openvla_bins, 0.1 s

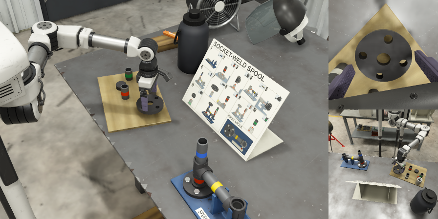R -57 -44 1515, 1 75 66, -26 64 -72, 110. Base. Camera 1045, -1 -75 -66

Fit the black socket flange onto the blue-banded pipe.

128 129 129 128 128 128 255 128 128 128
